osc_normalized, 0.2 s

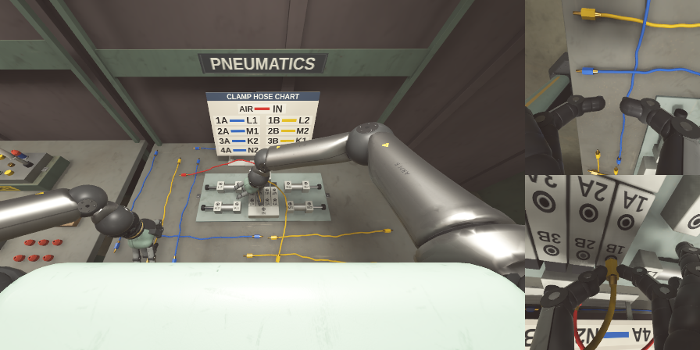R 521 50 80, 29 15 -94, -36 93 4, 7, tips 0 -14 143, 23 78 145, 0 11 145, -23 78 145. L 267 387 140, -1 1 -100, 100 -1 -1, 15, tips 0 17 129, 23 -103 129, 0 -15 130, -23 -101 131. Base. Head 0 57. Camera 123 3 818, 54 0 -84, 0 -100 0

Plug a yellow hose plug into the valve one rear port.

[-0.007, -0.003, -0.040, 0.000, 0.000, 0.000, 1.00, 0.000, 0.000, 0.000, 0.000, 0.000, 0.000, 0.000, 0.000, 0.000, 0.000, 0.000, 0.000, 0.000, 0.000, 0.000, 0.000, 0.000, 0.000, 0.76, 0.000, 0.000, 0.000, 0.000, 0.000, 0.000, 0.000, 0.000, 0.000, 0.000, 0.000, 0.000, 0.000, 0.000, 0.000, 0.000, 0.000]
